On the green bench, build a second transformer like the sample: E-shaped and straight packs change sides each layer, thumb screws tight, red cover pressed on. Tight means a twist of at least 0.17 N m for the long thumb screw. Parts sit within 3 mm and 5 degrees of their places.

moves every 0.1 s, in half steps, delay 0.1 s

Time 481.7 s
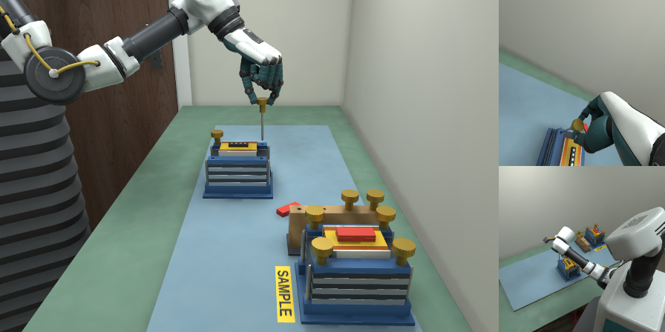C524 R508553449501600499596499471009t515530624i516564625m507545563r490543556l478542551e414537431

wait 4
R496496501
hold
R498498501501498502500
R497502499
R499504498
R498506501
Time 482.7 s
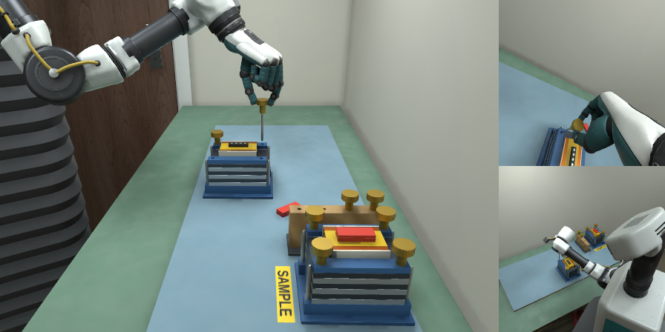C524 R508554448500600500596500472009t515530624i516564625m507545563r490543556l478542551e415537431

R498506501
R496506501
R496506501
R498506501
R498506501
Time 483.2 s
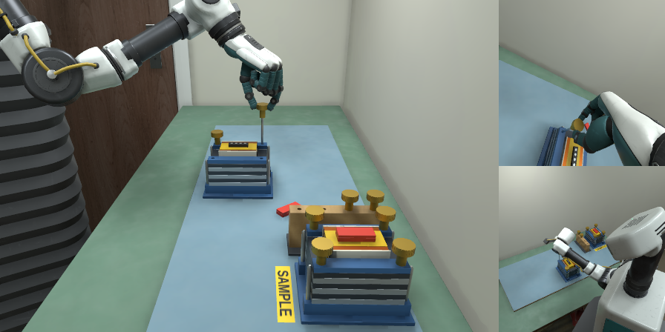C524 R508556448500600500596500472009t515530624i516564625m507545563r490543556l478542551e414538431

R498506501
R496506501
R496506501
R496506501
R498506501
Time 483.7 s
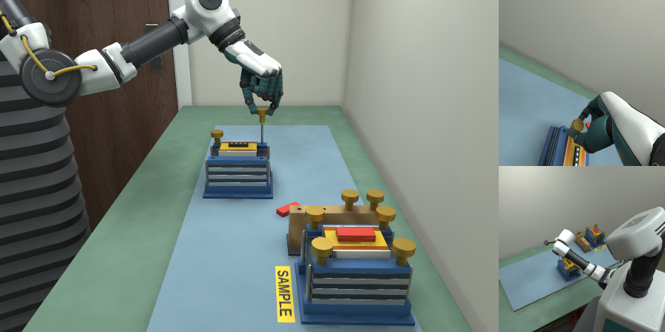C524 R508558448500600500596500472009t515530624i516564625m507545563r490543556l478542551e413538430

R498506501
R498506501
hold
hold
hold
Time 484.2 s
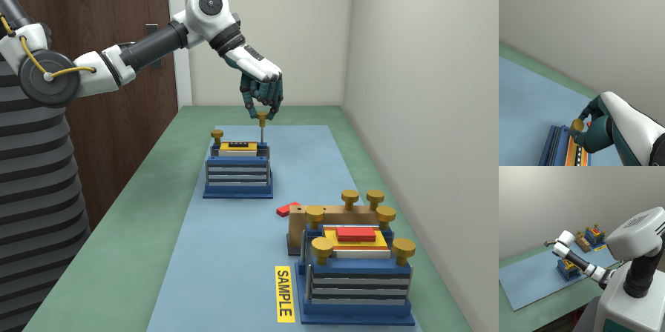C524 R508560448500600500596500472009t515530624i516564625m507545563r490543556l478542551e412538430

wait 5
R498510501
R498522501
R498530501
R498526501
R498518501
hold
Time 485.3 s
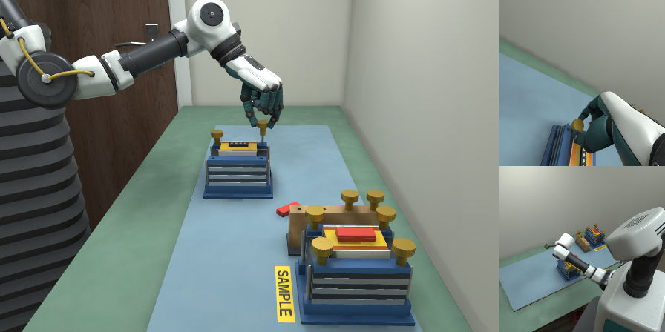C524 R508566448499600500596500472009t515530624i516564625m507545563r490543556l478542551e411539431

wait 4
R498498501
hold
hold
R498502501
R498506501
R496510501
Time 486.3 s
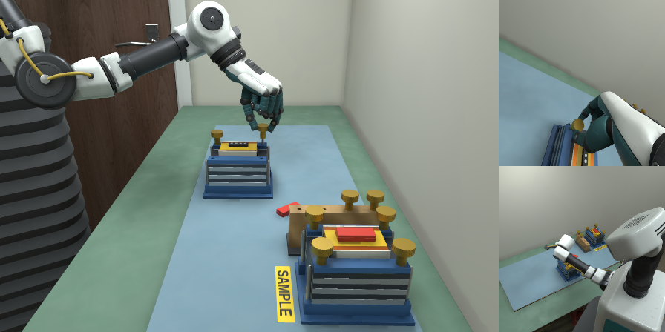C524 R508567448500600500596500472009t515530624i516564625m507545563r490543556l478542551e410539431

R496514501
R498496501500500500500
hold
hold
hold
